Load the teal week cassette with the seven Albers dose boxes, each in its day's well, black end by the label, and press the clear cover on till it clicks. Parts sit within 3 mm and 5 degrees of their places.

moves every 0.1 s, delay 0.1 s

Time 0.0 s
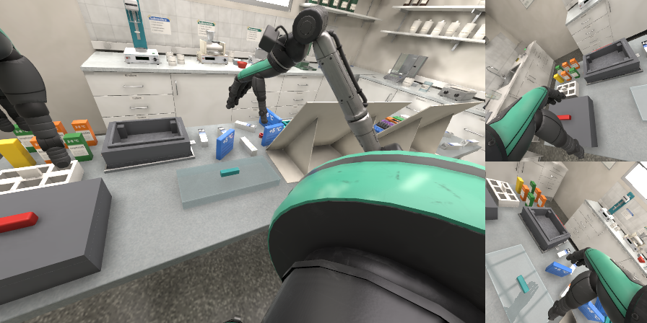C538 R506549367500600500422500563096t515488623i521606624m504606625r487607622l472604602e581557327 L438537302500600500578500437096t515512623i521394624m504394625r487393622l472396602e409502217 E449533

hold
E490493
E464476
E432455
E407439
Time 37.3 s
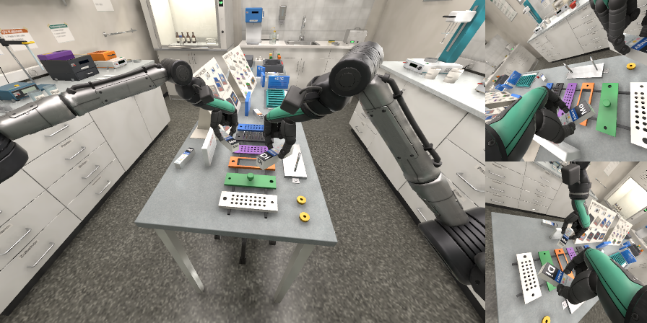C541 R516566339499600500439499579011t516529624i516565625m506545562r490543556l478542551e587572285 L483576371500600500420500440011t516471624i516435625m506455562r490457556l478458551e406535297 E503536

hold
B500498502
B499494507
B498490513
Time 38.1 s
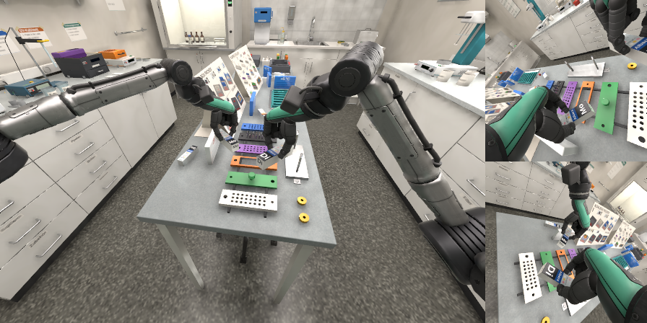C541 R516566339499600500439499579011t516529624i516565625m506545562r490543556l478542551e588572285 L483576371500600500420500440011t516471624i516435625m506455562r490457556l478458551e406535296 E503536

B495468538
B494464543
B494460548
B494456552
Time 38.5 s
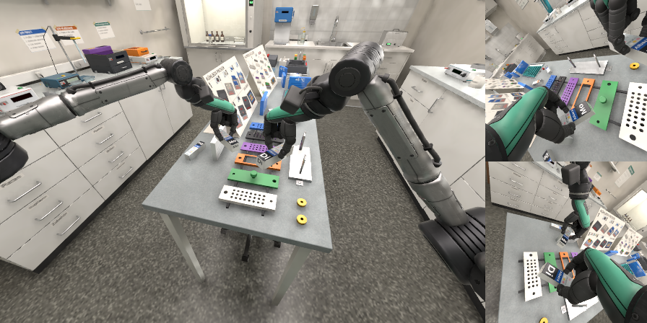C541 R516566339499600500439499579011t516529624i516565625m506545562r490543556l478542551e588572286 L483576371500600500420500440011t516471624i516435625m506455562r490457556l478458551e407535295 E503536

B493453555
B493450559
B493448562
B492445565
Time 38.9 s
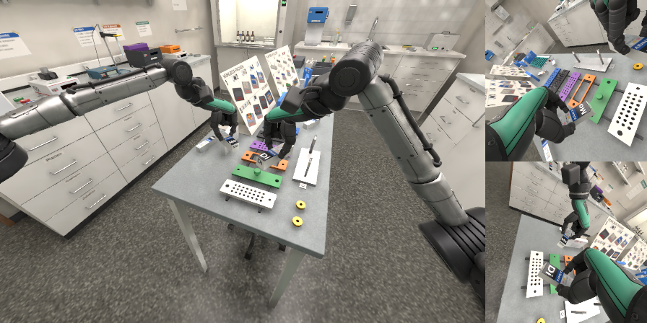C541 R516566339499600500439499579011t516529624i516565625m506545562r490543556l478542551e588572286 L483576371500600500420500440011t516471624i516435625m506455562r490457556l478458551e407535295 E503536

B492443568
B492442570
B492440571
B492439572
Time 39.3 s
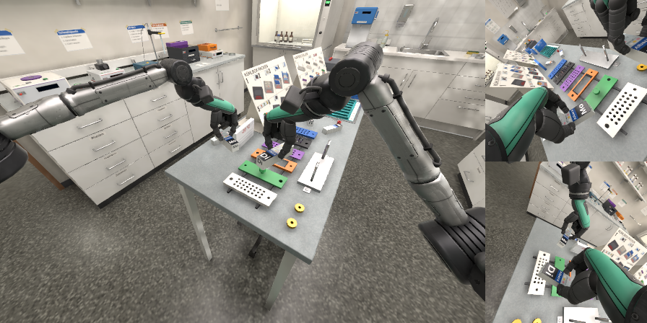C541 R516566339499600501439499579011t516529624i516565625m506545562r490543556l478542551e587572285 L483576371500600500420500440011t516471624i516435625m506455562r490457556l478458551e406535298 E503536

B492438574
B492438574
B492437574
B492438573
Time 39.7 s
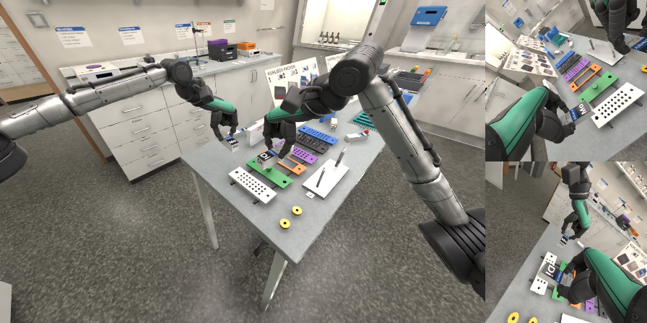C541 R516566339499600500439499579011t516529624i516565625m506545562r490543556l478542551e587572285 L483576371500600500420500440011t516471624i516435625m506455562r490457556l478458551e406535297 E503536

B492439573
B492440571
B493441570
Rt503513496 B493443568
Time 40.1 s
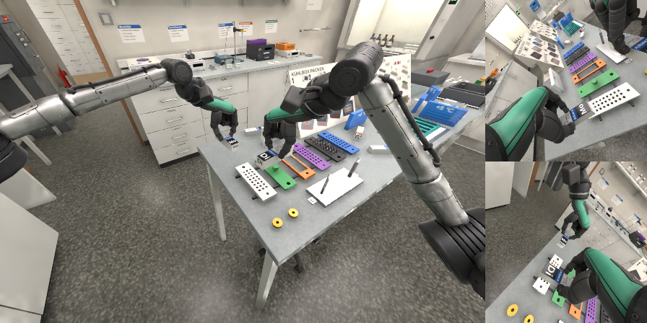C541 R516566339499600500439499579011t516529624i516565625m506545562r490543556l478542551e588572287 L483576371500600500420500440011t516471624i516435625m506455562r490457556l478458551e407535295 E503536

B493445566
B492447562
B493450559
Rt500513497 B493453556
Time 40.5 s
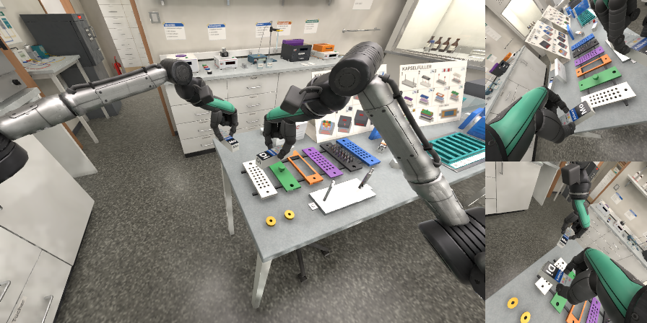C541 R516566339499600500439499579011t518529624i516565625m506545562r490543556l478542551e588572286 L483576371500600500420500440011t516471624i516435625m506455562r490457556l478458551e406535295 E503536

B493456552
B494460548
B495463544
B495467539
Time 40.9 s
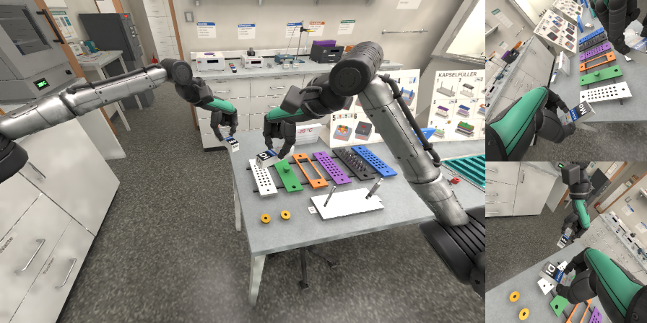C541 R516566339499600501439499579011t517529625i516564625m506545562r490543556l478542551e587572286 L483576371500600500420500440011t516471624i516435625m506455562r490457556l478458551e406535296 E503536

B495471534
B496476529
B496480524
B497485518
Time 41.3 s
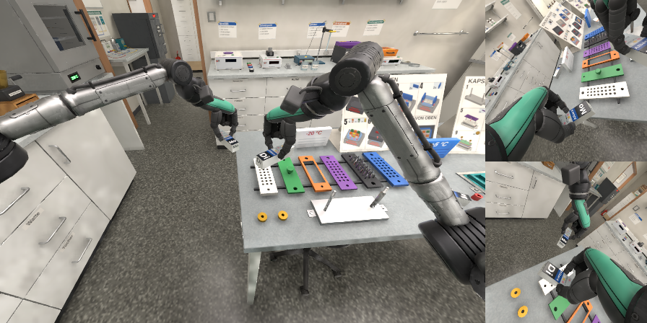C541 R516566339499600500439499579011t517529625i516564625m506545562r490543556l478542551e587572285 L483576371500600500420500440011t516471624i516435625m506455562r490457556l478458551e405535297 E503536

Rt500513496 B498489513
B499494508
hold
hold
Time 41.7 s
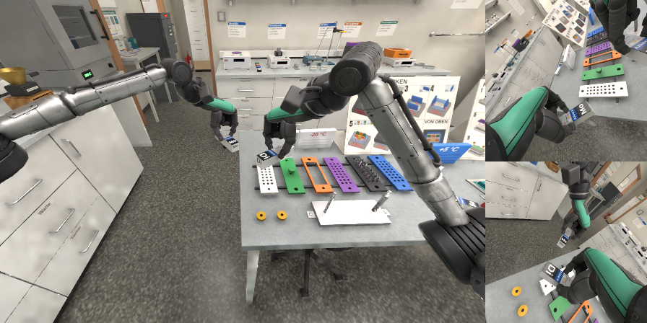C541 R516566339499600500439499579011t517529624i516564625m506545562r490543556l478542551e587572285 L483576371500600500420500440011t516471624i516435625m506455562r490457556l478458551e405535297 E503536

hold
hold
hold
hold
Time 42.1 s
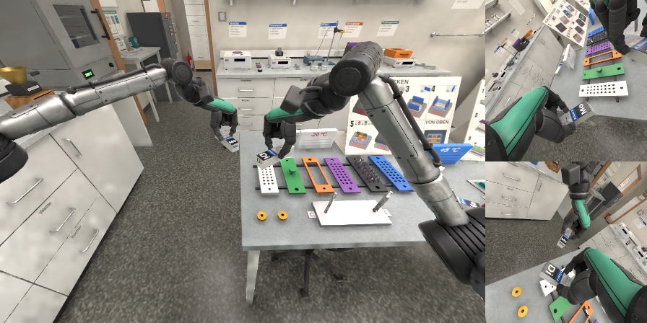C541 R516566339499600500439499579011t517529624i516564625m506545562r490543556l478542551e587572285 L483576371500600500420500440011t516471624i516435625m506455562r490457556l478458551e406535297 E503536

B500499500
B500496501
B500492501
Rt499513496 B499489501
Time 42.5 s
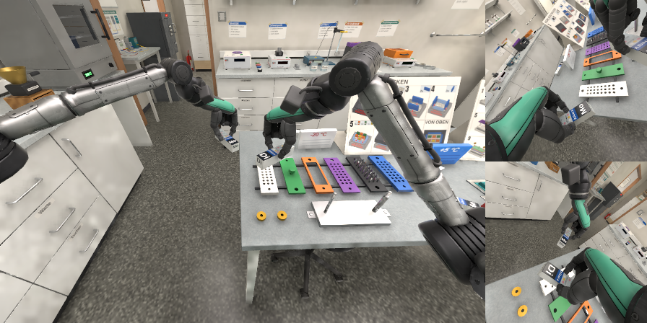C541 R517566339499600500439499579011t517529624i516564625m506545562r490543556l478542551e588572285 L483576371500600500420500440011t516471624i516435625m506455562r490457556l478458551e407535297 E503536

B499486501
B499482501
B499478502
B498475502
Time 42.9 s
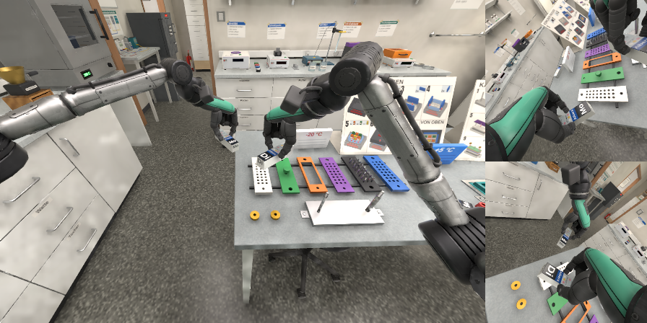C541 R516566339499600500439499579011t515529624i516564625m506545562r490543556l478542551e588572285 L483576371500600500420500440011t516471624i516435625m506455562r490457556l478458551e407535297 E503536

B498472502
B498469503
B498466503
B498463503
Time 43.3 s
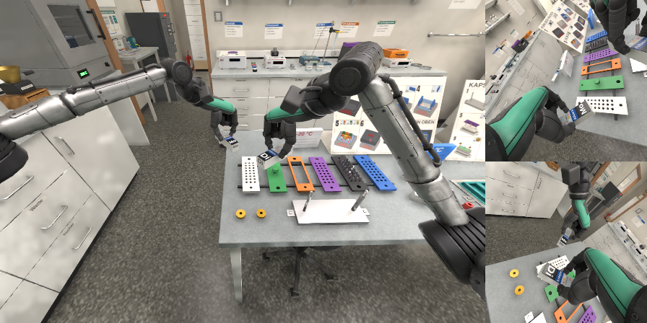C541 R516566339499600500439499579011t515529624i516564625m506545562r490543556l478542551e589572285 L483576371500600500420500440011t516471624i516435625m506455562r490457556l478458551e408535297 E503536

B498459504
B498456504
B497454504
B497452504
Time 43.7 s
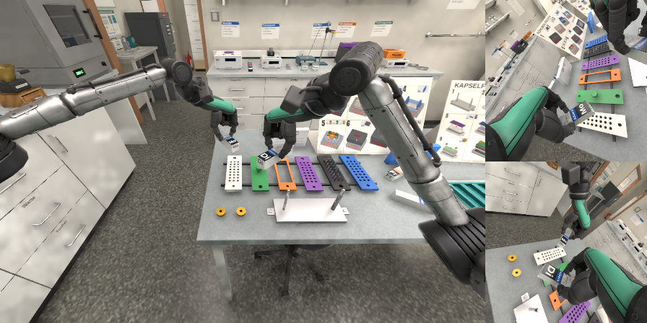C541 R516566339499600500439499579011t515529624i516564625m506545562r490543556l478542551e587572285 L483576371500600500420500440011t516471624i516435625m506455562r490457556l478458551e406535297 E503536

Rt502513497 B497449504
B497447505
B497445505
B497443505
